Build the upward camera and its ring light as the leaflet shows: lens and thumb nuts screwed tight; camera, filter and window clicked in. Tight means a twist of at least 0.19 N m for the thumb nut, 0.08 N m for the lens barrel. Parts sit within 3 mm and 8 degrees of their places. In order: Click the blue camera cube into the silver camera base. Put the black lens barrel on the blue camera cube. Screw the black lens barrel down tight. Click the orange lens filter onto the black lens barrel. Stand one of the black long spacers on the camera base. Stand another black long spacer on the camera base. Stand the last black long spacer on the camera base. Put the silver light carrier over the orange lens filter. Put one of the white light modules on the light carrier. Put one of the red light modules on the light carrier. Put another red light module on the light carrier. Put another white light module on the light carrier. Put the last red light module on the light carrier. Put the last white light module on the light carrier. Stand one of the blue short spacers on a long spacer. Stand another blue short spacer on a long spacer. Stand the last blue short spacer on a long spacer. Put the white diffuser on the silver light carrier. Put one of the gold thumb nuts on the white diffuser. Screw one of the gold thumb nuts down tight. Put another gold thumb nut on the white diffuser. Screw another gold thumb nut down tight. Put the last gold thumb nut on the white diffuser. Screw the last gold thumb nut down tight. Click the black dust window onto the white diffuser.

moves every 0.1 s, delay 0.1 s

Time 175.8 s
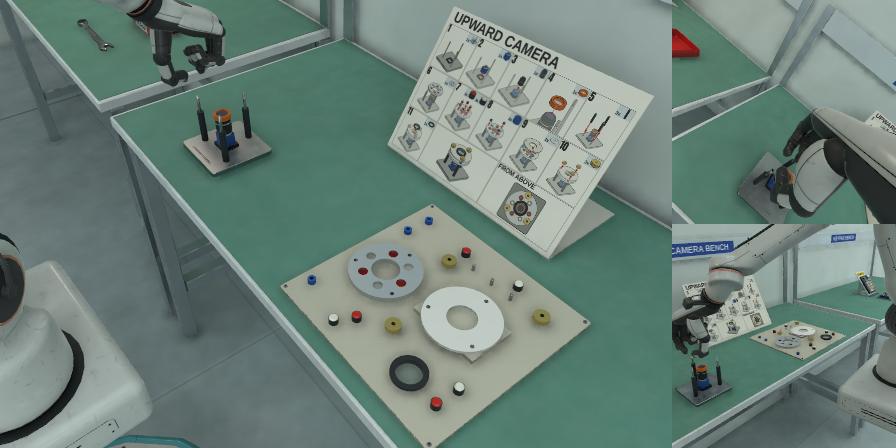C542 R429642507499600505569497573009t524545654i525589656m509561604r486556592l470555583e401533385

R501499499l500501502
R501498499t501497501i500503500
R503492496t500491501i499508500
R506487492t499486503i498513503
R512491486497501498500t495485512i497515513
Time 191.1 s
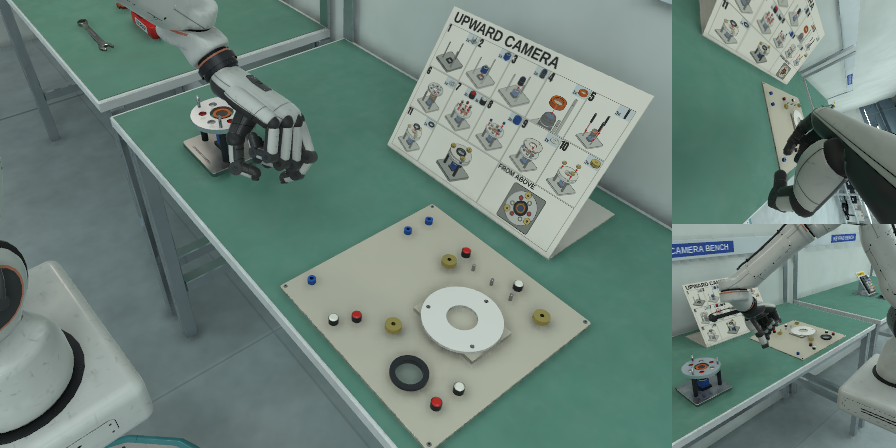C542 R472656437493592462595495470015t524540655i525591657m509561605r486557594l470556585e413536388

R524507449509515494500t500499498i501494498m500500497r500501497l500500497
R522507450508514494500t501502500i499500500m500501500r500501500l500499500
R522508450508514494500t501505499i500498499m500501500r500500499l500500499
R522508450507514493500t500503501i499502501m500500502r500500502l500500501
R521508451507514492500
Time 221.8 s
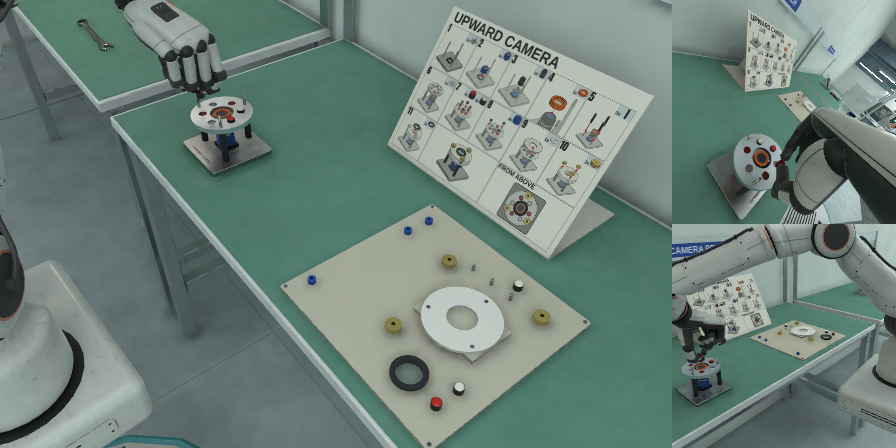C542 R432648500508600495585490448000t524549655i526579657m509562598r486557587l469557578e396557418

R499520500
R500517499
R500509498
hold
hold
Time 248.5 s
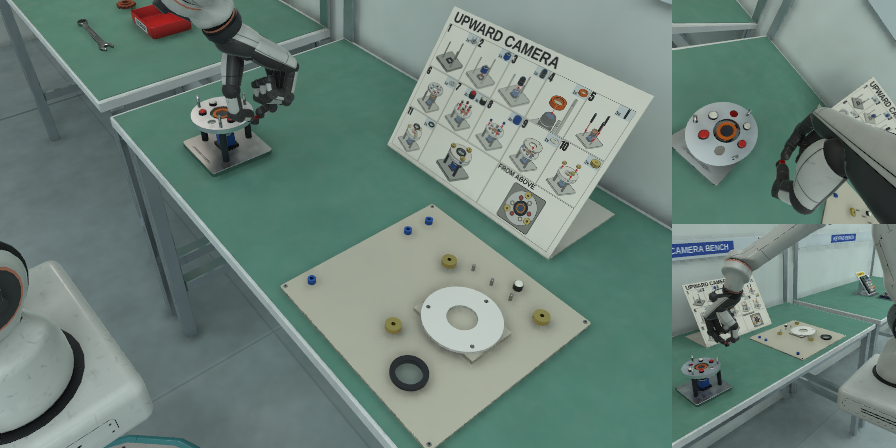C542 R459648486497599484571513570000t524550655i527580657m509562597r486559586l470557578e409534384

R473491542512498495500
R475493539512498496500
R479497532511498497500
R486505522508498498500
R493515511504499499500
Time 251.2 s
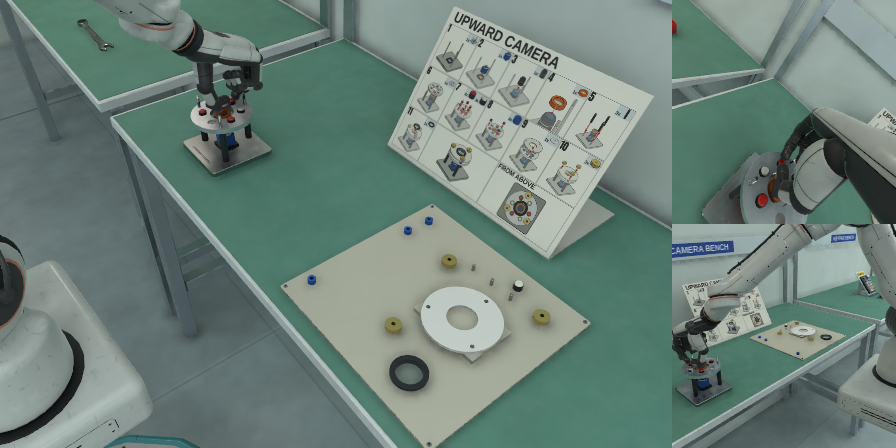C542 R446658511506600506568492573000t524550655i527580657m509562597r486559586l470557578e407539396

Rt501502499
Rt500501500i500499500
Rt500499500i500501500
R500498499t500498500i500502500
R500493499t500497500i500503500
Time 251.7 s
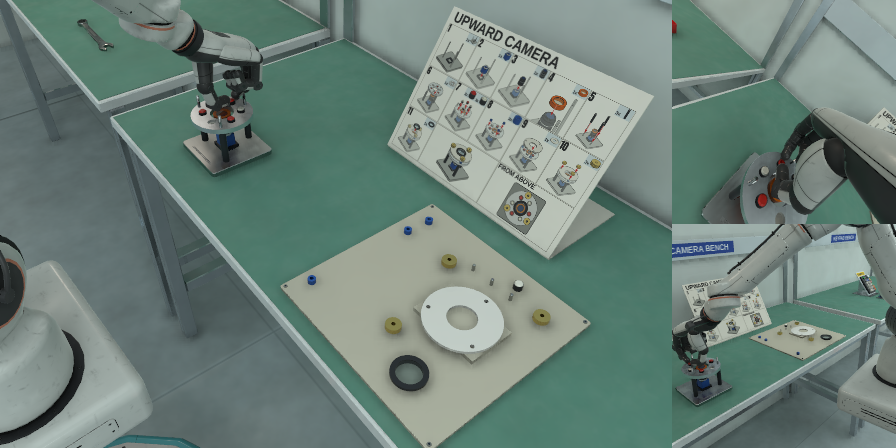C542 R446658511506600506568492573001t524549655i527581657m509562597r486559586l470557578e407539396

R501487499t500494500i499507500m500500503r500499503l500500502
R502478497t500493500i498509500m500500506r500498504
R506474494500501500500t500496499i498507499m500500506r500498504l500500502
R514481486500505500500m500500504r500500503l500500502
R523494478500509500500r500500503l500500502
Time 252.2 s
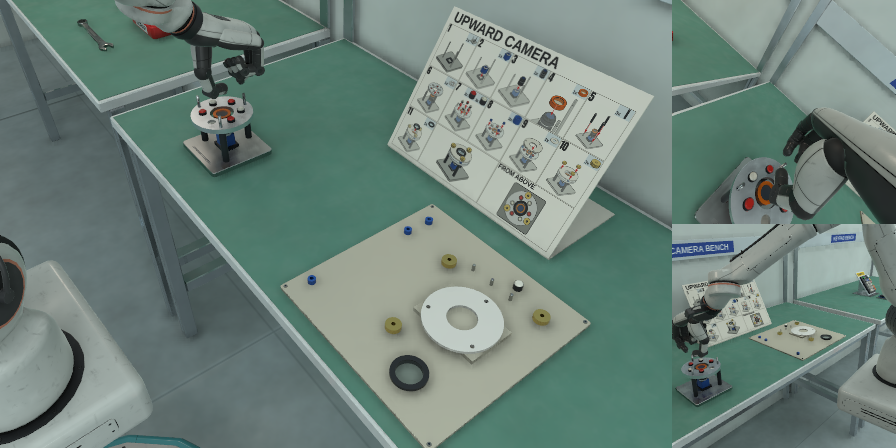C542 R450648508506600506570491571012t524542654i525591656m509561604r486557591l469557581e406536390

R532502471500512500500m500500502l501500502
R538505467500514500500l501500502
R541506464500514500500l501499502
R542507463499514499500
R542506463499515499500
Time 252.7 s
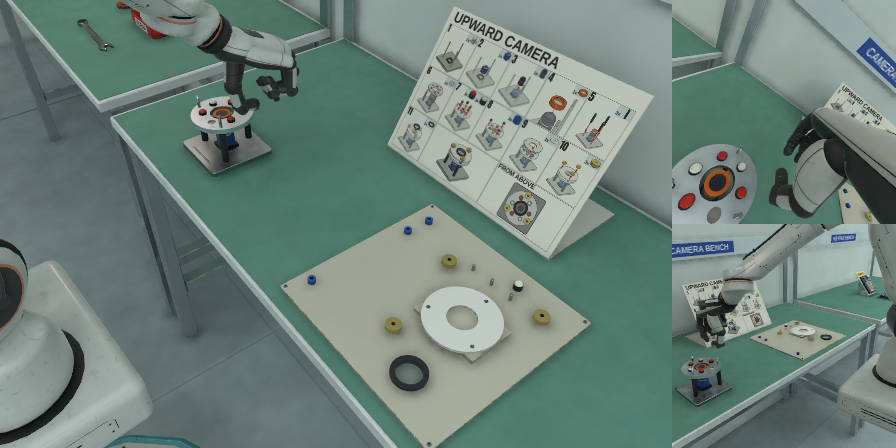C542 R470651491507600505586492551013t524542654i524591656m509561605r486557593l470556584e410534385

R542507463499515499500
R541507462499515499500
R541506463500515499500
R542506463500515499500
R542507462499515499500
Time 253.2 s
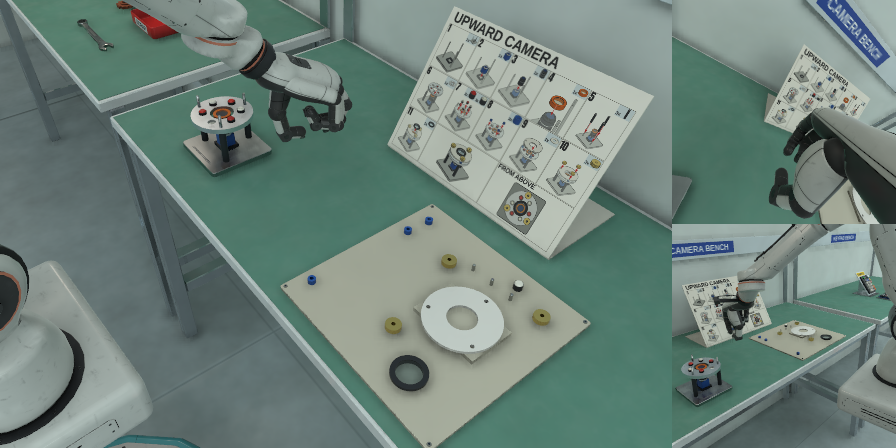C542 R493655471508600503596492525013t524542654i524591656m509561606r486557593l470556584e416534383

R542507462499515499500
R541507463499515499500
R541506464499514499500
R541506464500514499500
R541506463500515499500
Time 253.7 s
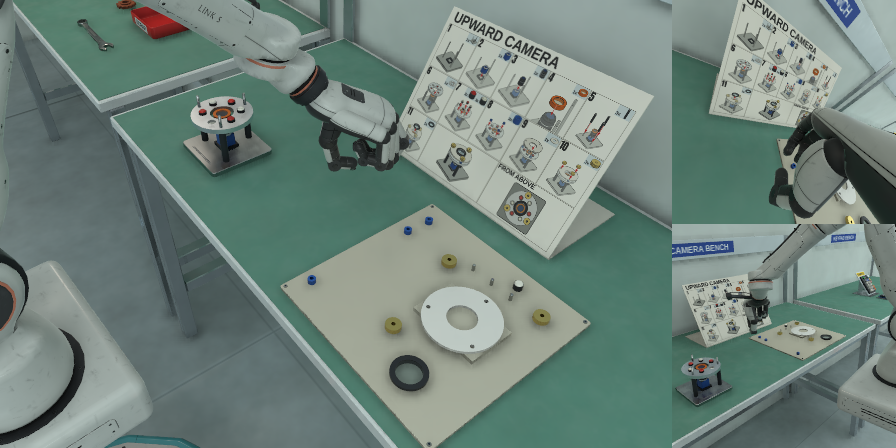C542 R516659451508600501600492498013t524542654i524591656m509561606r486557593l470556584e424537383

R542507463499515499500
R541507464499515499500
R542507463499515499500
R541506464499515499500
R542506463499515498500
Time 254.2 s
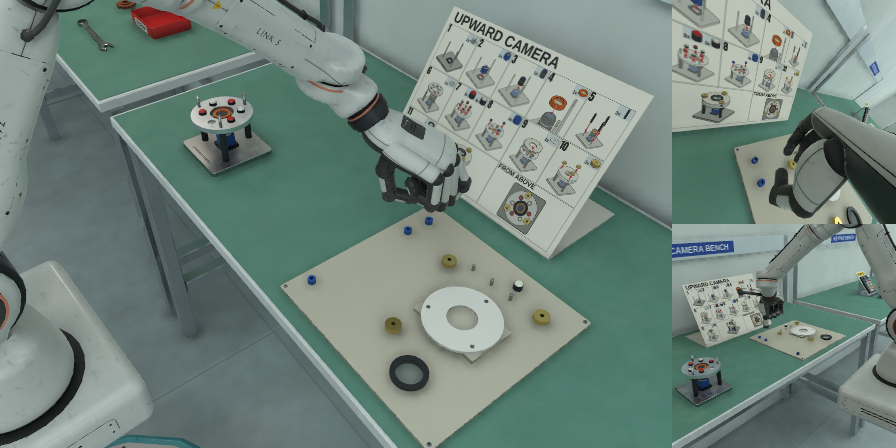C542 R538663431507600498595493470013t524542654i524591656m509561606r486557593l470556584e437542383

R541507464500514498500
R541507463500514499500
R540507464499514499500
R540507465499515499500
R535507469499514499500
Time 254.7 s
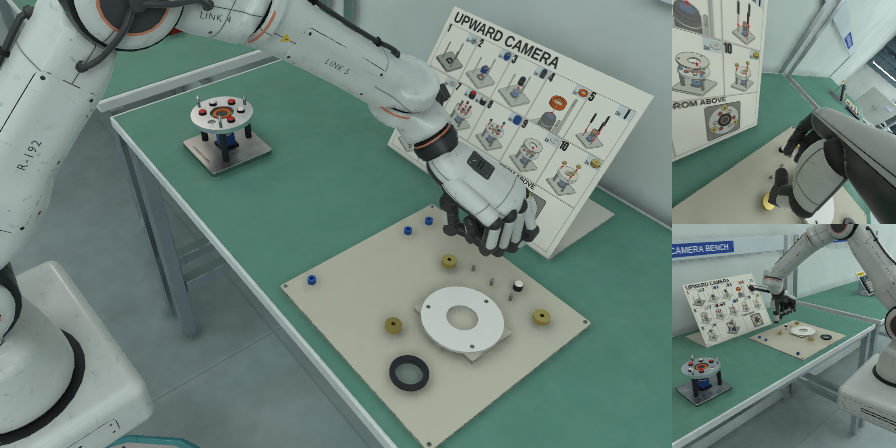C542 R561667411506600496583493445013t524542654i524591656m509561606r486557593l470556584e451552383

R528509475499511498500
R518513484499506498500
R508516493
R502511498
hold
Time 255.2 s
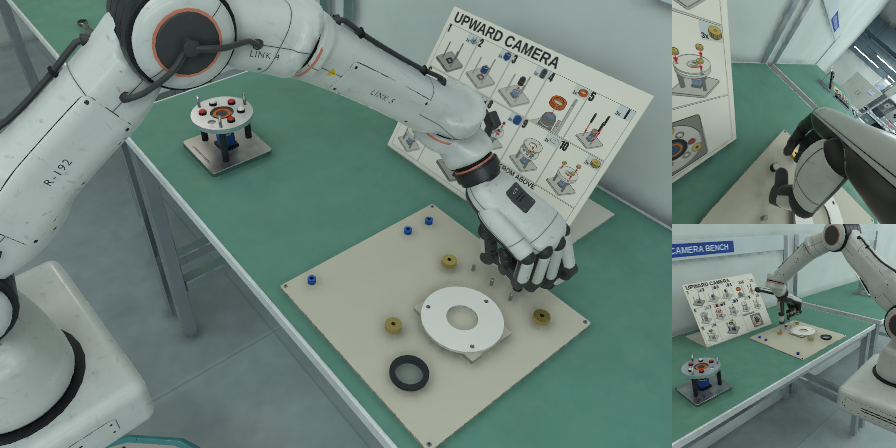C542 R570674403506600495577492437013t524542654i524591656m509561606r486557593l470556584e459560383

hold
hold
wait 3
R498500500
hold
R499499500
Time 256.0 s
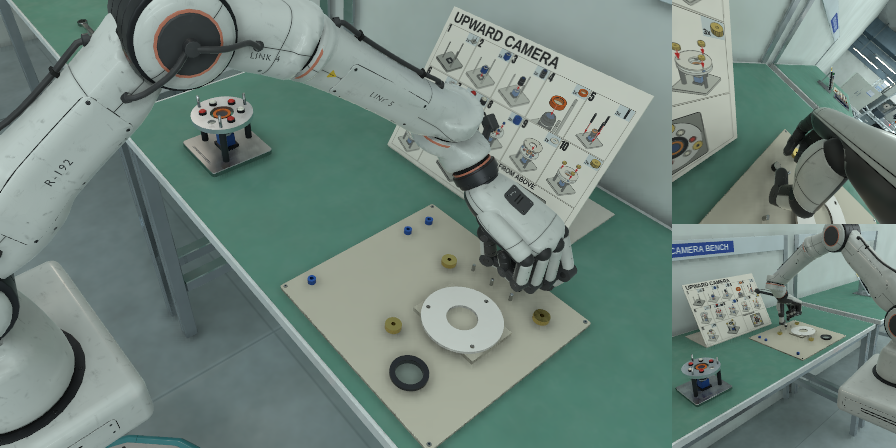C542 R570674404507600494577491437013t524542654i524591656m509561606r486557593l470556584e459560383

hold
hold
R501504499
R502509499
R501510499
R499506499501500500500
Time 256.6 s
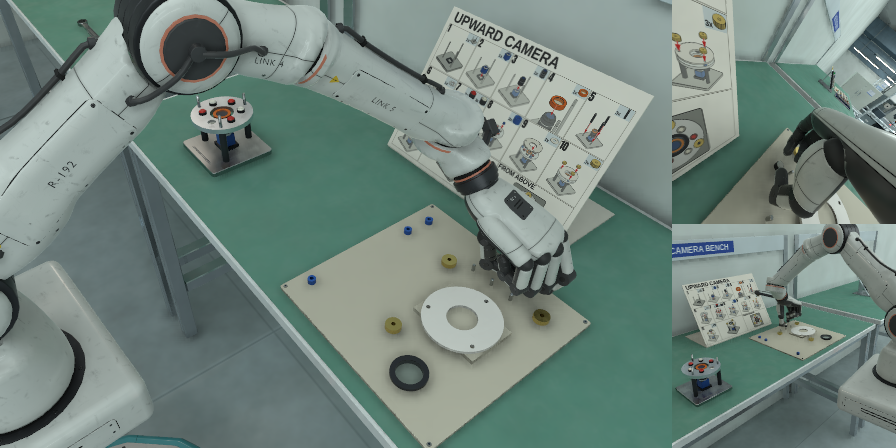C542 R570677403507600494577491437013t524542654i524591656m509561606r486557593l470556584e460562384

R499502499
R499500499500500500500
hold
hold
Rt500502500i500497500
Rt500505500i500495500
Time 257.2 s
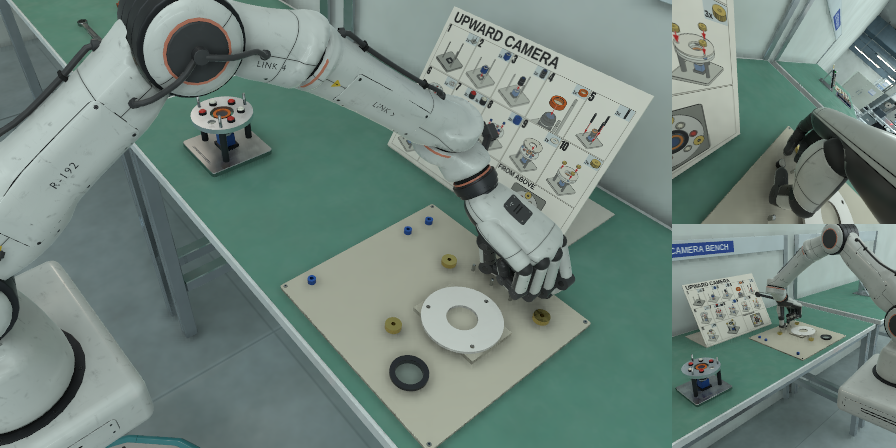C542 R570678403507600495577492437012t524543654i525591656m509561606r486557593l470556584e460562383

Ri501495500
Ri501495500
Rt500502500i501495500
Rt500502500i500495500
Rt500503500i500495500
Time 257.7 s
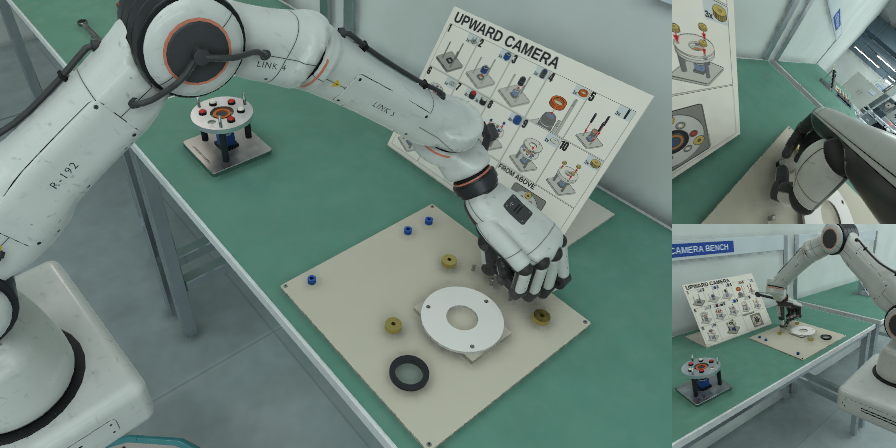C542 R570678403507600495577492437002t524548654i526582657m509561606r486557593l470556584e460562383

Rt500503500i500495500
Rt500504500i501495500
Rt500499500i500499499
Rt500501499i500498498m499501497r500501498l500500498
Rm500500496r500501496l500500496
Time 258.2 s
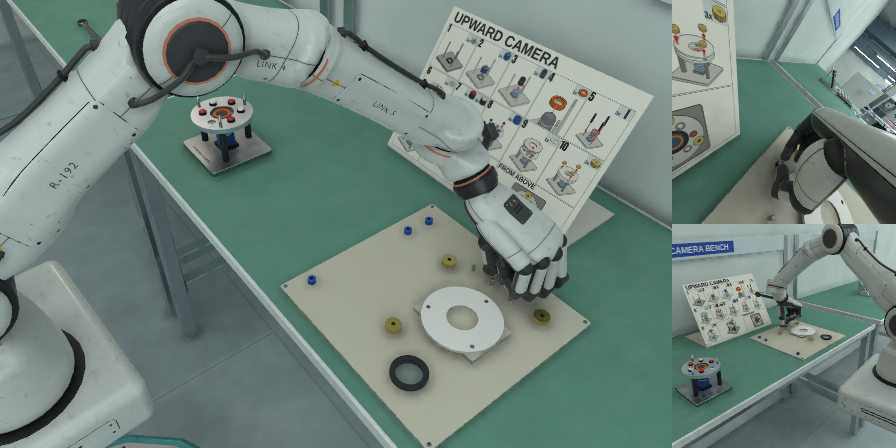C542 R570678403507600495577492437000t524549655i526579657m509562605r486557593l470556584e460562383

Rt500503499i500497499m500500495r500500496
Rm500500495r499501496l501501497
Rl500501498
Rm500500498r500501498l500501498
hold
R500498500
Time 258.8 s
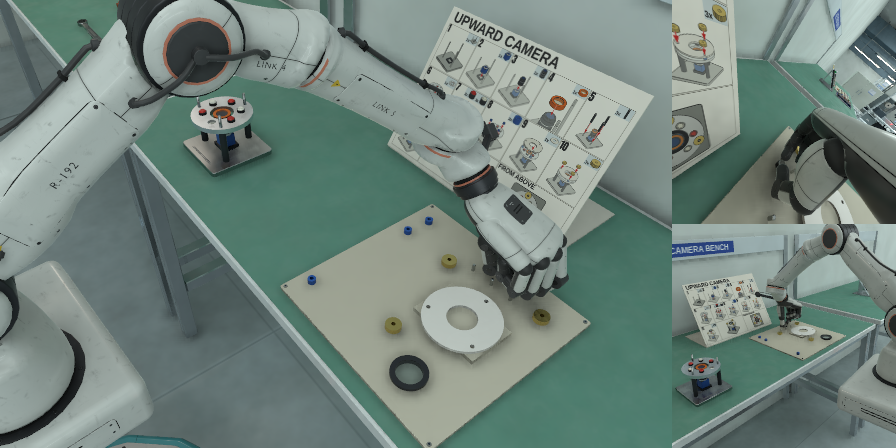C542 R570678403507600495577492437000t524549655i526579657m509562598r486558587l469557579e460562383

R500494500
R498488500
R493482503500499500500
R486480508500497500500
R476483516500494500500
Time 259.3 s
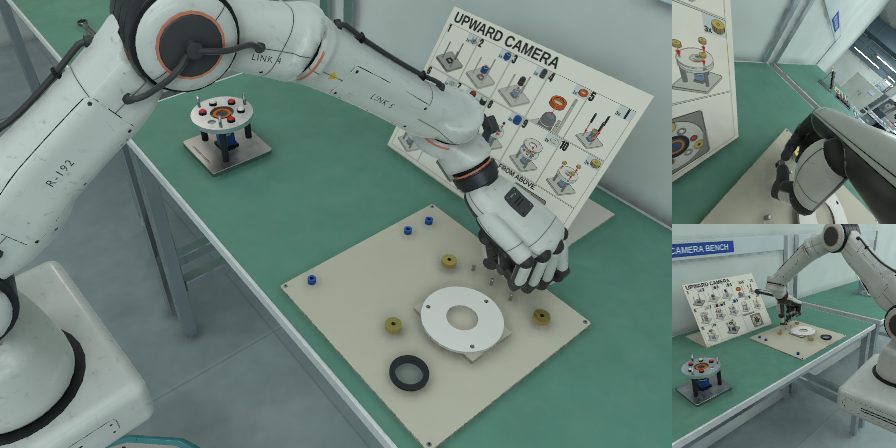C542 R568672405507600495578492438000t524549655i526579657m509562598r486558587l469557578e457557383

R468488521500491500500
R461490526500489500500
R458490528500488501500
R456490529500488501500
R455490529500488501500
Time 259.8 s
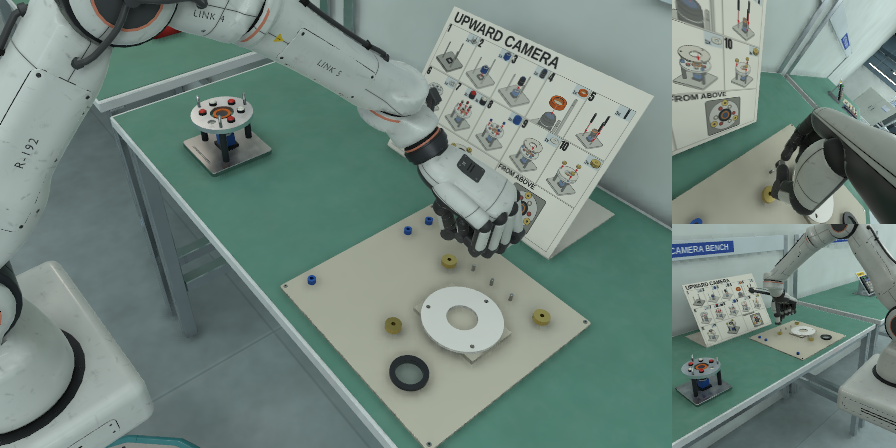C542 R549666418508600496588491454000t524549655i526579657m509562598r486558587l469557578e442545383

R455490530500487501500
R457490529501488501500
R455490530501487501500
R455490529500487501500
R456491529500488502500
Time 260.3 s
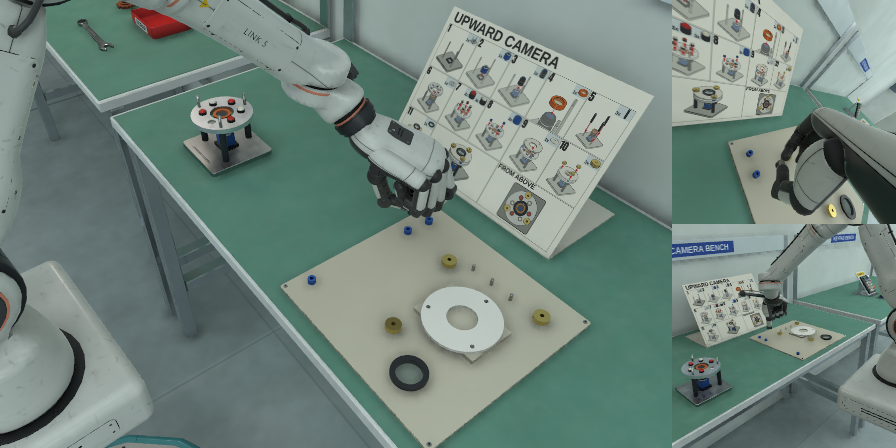C542 R525661435510599498597490476000t524549655i526579657m509562598r486558587l469557578e427537381

R456491529501488502500
R457490528501488501500
R457490528500488501500
R456490530500487502500
R456490529500487502500
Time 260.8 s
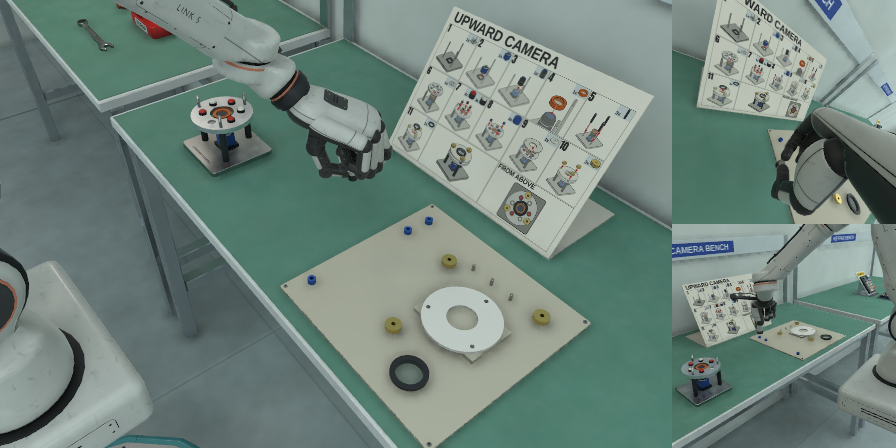C542 R501656451510599500599490499000t524549655i526579657m509562598r486558587l469557578e416533379

R456490529501488501500
R456490529501488501500
R456490530500487502500
R457490529500487502500
R457490529501487501500
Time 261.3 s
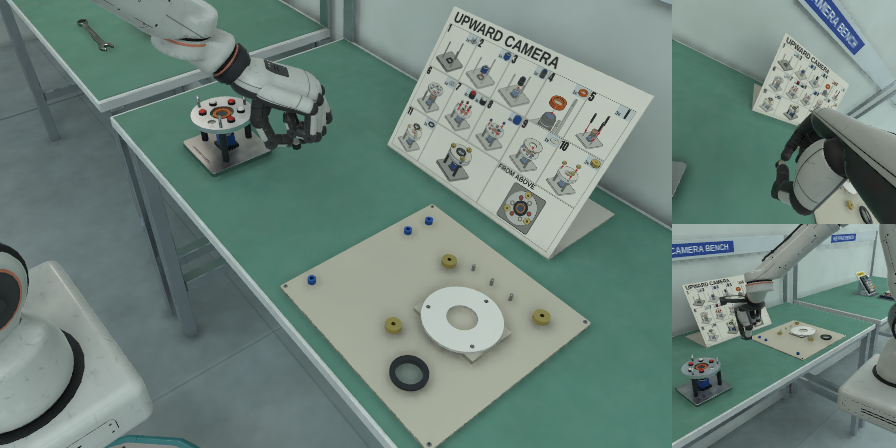C542 R477651467509600501597491522000t524549655i526579657m509562598r486558587l469557578e408531377

R455489530501487501500
R457490529500488501500
R457490529500487502500
R457490529501487502500
R460491527501489501500t501504498i500498499m500500499r499501499
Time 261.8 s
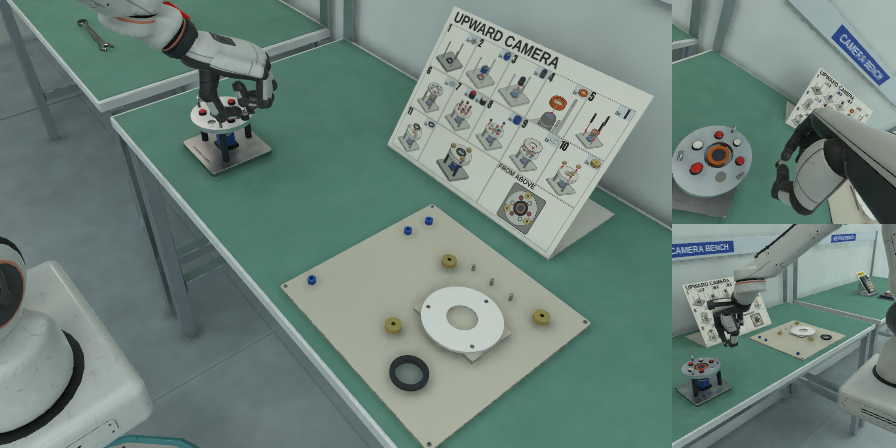C542 R453646484509600503589491545000t524549655i526579657m509562598r486558587l469557578e402530378

R467497522501490501500
R475503517501492501500
R487512508
R494519503500498501500
R499521500
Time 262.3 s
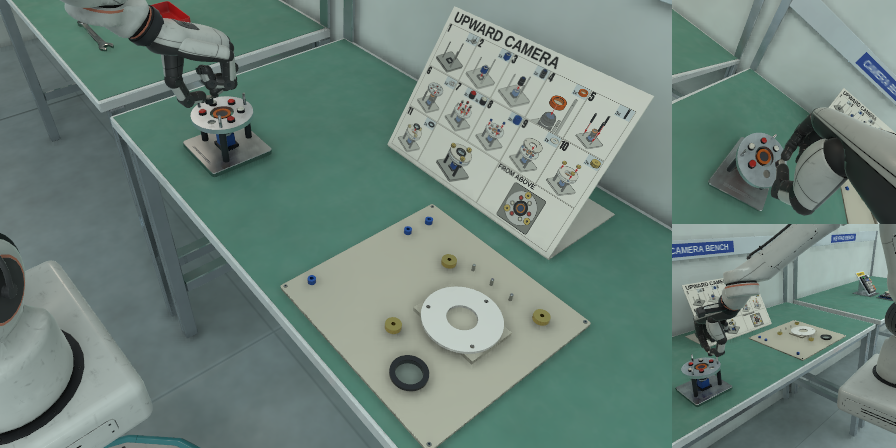C542 R439649494508600504582491556000t525550654i526579657m509562597r485559586l469557578e401532383

R501517499501500501500
R501509499
hold
hold
hold
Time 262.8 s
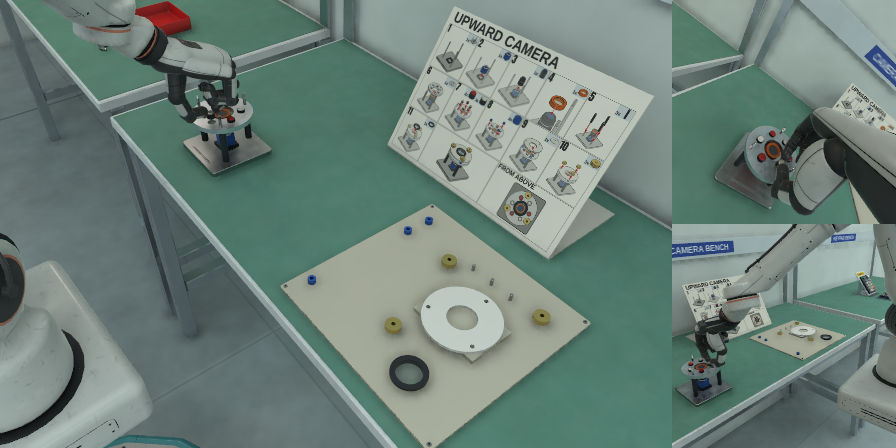C542 R439655494507600505582491557000t525550654i526579657m509562597r485559586l469557578e401533385

hold
hold
R501499498
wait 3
R500502498
R499506498
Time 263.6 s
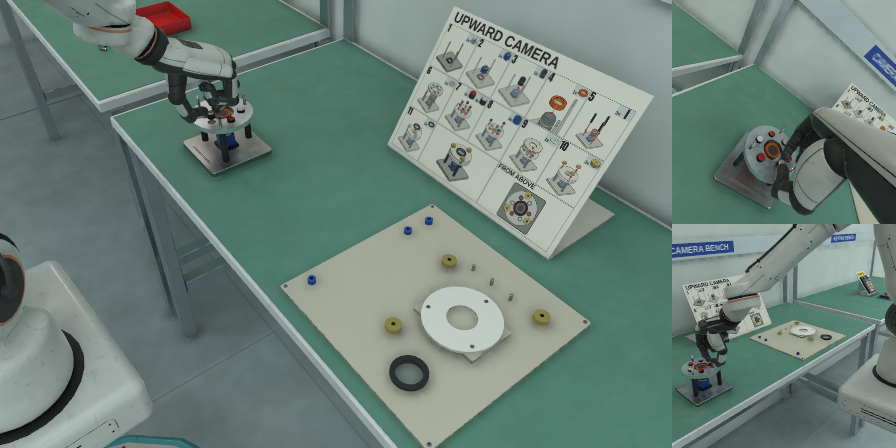C542 R439655493507600505582491557000t525550654i526579657m509562597r485559586l469557578e401533385

R499507498
R500505499
hold
R500500499
hold
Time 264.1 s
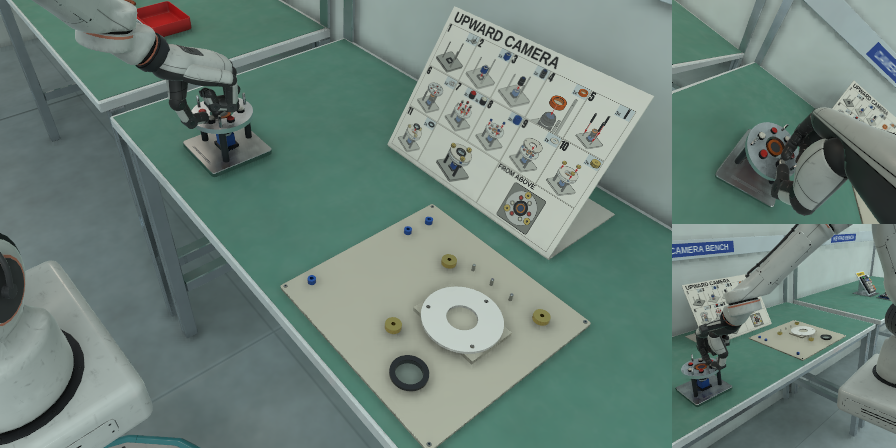C542 R439658493507600505582491557000t524550654i526580657m509562597r485559586l469557578e401534386

hold
Rt500501500i500498499
Rt500499500i500499500
R500500499i500501500
R500499499t500498500i500502500
R500494498t500497500i499503500
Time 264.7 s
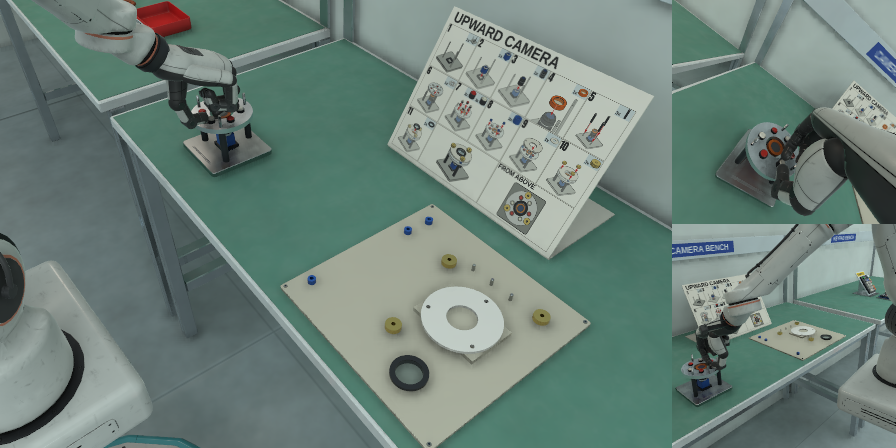C542 R439658493507600505582491557001t524549654i526580657m509562597r485559586l469557578e401534386

R500488498t500495500i499507500m500500502r500499502l500499502
R501480498t500495500i499508499m500500503r500500503l500500502
R502475497499500500500t500498500m500500503r500500503l500500502
R506478492494499502500m500500503r500500503l501500502
R511488486488497504500m499500503r500500503l501500502
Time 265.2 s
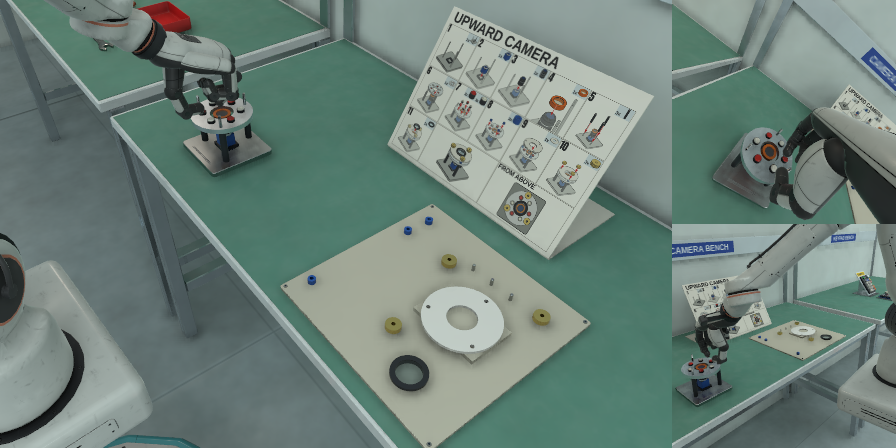C542 R439649492507600504582492557011t524544654i525589657m509562600r486558589l469557581e401532381

R516499480483495506500m499500503r500500503l501500502
R519506475480494507500m500500503l500500502
R522510470478493508500m500500503r500499502l500499502
R524512467476492509500l501499501
R525512465479490512500l501499501
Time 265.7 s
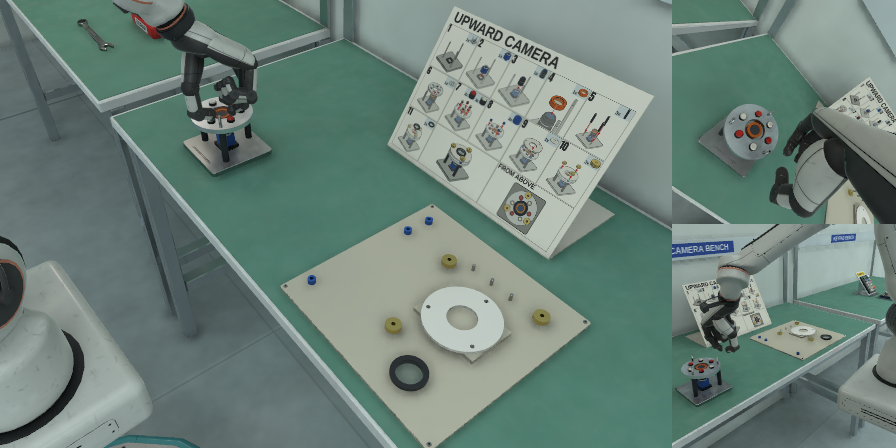C542 R448651478496595469574523563010t524544654i525590657m509561605r486558593l469556584e407534386

R526512462486488516500
R527512460492486519500
R527512459494485521500
R527512459497485521500
R526511459505485517500
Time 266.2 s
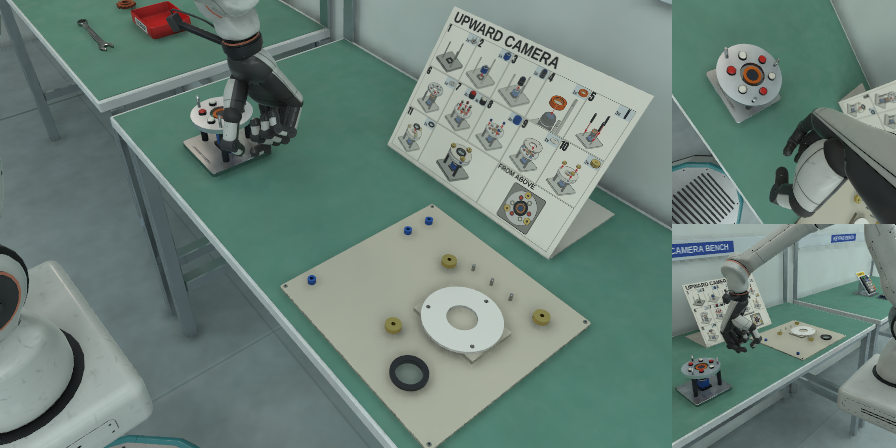C542 R461657456478581446543558570010t524544654i525590657m509561605r486557594l470555585e421537387

R525510457512485513500
R524508457516486511500
R523509457517487510500
R521509460517488506500
R520508460518489499500
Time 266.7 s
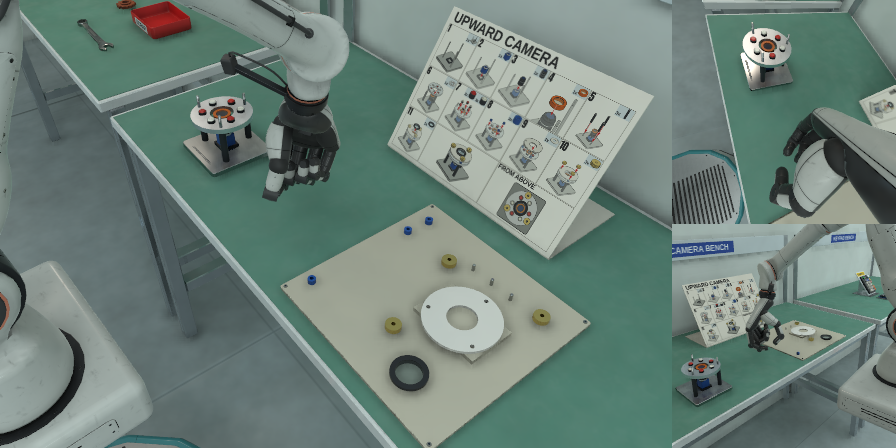C542 R474663435472588461508543590010t524544654i525590657m509561605r486557594l470555585e429535374

R519508460519491495500
R516507462519492492500
R514508466518493491500
R513508467517494490500
R512509470516495489500
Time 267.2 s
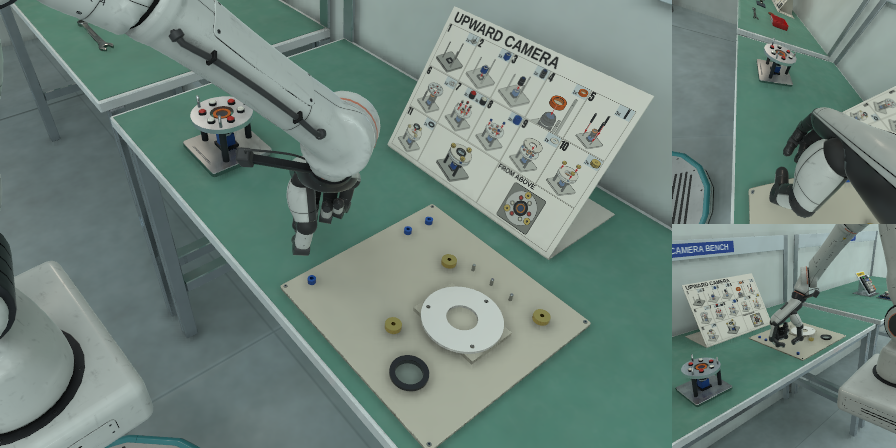C542 R484668417488599492495508600010t524544654i525590657m509561605r486557594l470555585e429532361

R510511474515496490500
R506516484509497495500
R503518492
R501511498
R500503500
